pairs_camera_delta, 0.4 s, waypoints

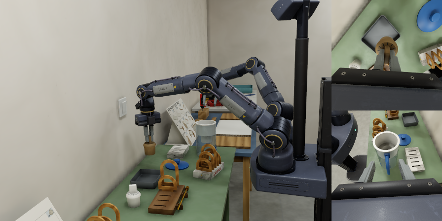R 263 -41 1917, -19 73 -65, -96 -1 28, 56. L -77 132 1480, 5 98 21, 89 -14 43, 11. Base. Camera 628, -5 -98 -20

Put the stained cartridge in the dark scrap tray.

L: position x=-16 y=+81 z=-5 rotation rx=-0.3 ry=-1.6 rz=-0.1 grip=-11
